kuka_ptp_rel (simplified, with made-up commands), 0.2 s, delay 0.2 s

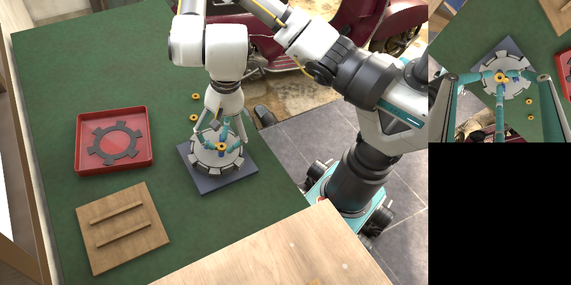R joints -8 116 44 118 -62 93 -47, 447 -272 113, 0 0 -100, 0 -100 0, 32, tips 0 -23 199, 19 11 199, -19 11 199. Torso joints 135. Camera 817 47 787, -43 -40 -81, -70 72 2

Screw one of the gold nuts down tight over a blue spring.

PTP_REL {A1 -1.64, A2 -0.57, A3 1.82, A4 0.08, A5 -0.64, A6 0.56, A7 -25.61}
GRIP(22.5)
SET_thumb({thumb_x 0.0, thumb_y 5.1, thumb_z -1.0})
SET_index({index_x -8.1, index_y -4.0, index_z -1.9})
SET_middle({middle_x 8.1, middle_y -4.1, middle_z -1.9})
